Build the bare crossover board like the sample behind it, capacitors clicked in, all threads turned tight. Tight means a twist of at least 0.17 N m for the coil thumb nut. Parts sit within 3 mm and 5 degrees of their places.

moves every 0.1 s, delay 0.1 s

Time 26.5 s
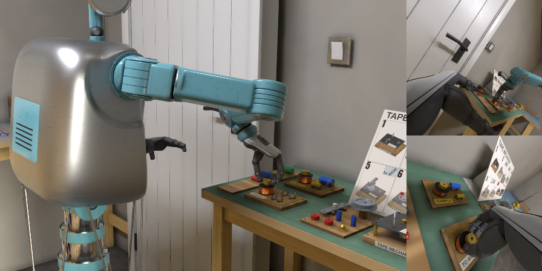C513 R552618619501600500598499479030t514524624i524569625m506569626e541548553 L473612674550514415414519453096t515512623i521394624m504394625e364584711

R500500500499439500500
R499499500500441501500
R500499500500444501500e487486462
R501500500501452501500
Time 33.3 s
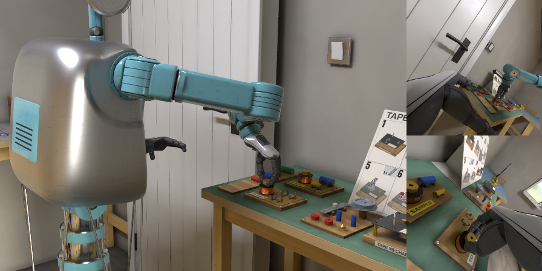C513 R551619619501600500556500417017t514529624i523561625m507562625e541552571 L473612674550514415414519453096t515512623i521394624m504394625e364584711

hold
hold
Rt504515496i499493498m499492497
R501499501499498500500t502506499i500497499m500497499
R501499501499496500500t500499500i500501500m501500500
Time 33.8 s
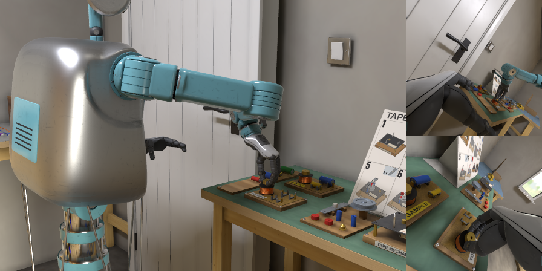C513 R551619619501600500556499417018t515529625i524562625m506562626e541552571 L473612674550514415414519453096t515512623i521394624m504394625e364584711

R500500501500490501500t500499500m501501500
R501500500500471501500t500499500i500502500m500502500e503490485
R500500500499451501500t500498500i500503500
R499500500499441500500t500496499i500505500m500504499
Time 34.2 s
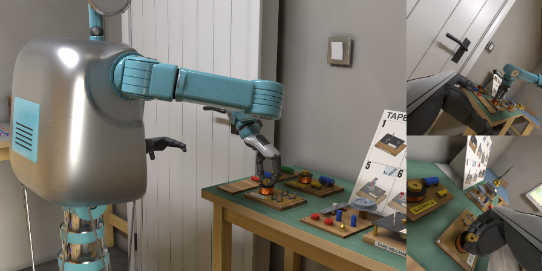C513 R552619619501600500584500446023t515527625i524564625m507564626e542549565 L474612674550514415414519453096t515512623i521394624m504394625e364584711

R499500500499439500500t500495499i500505500m500505499e498485454
R500500500499439501500t500498500
R500500500499439501500
R499500499500439500500e486488450
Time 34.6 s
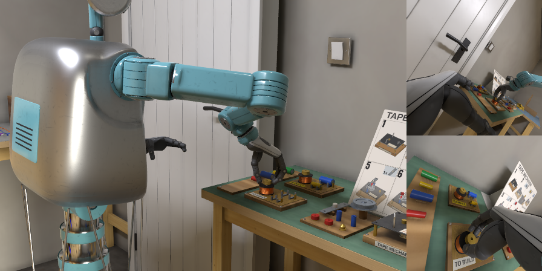C513 R552619619500600499595500532031t515523625i524569625m507569625e540543544 L473612674550514415414519453096t515512623i521394624m504394625e364584711

R499500499500441500500
R500500500500451501500e491486476
R501500500500462501500
R501500500500467501500t500501500
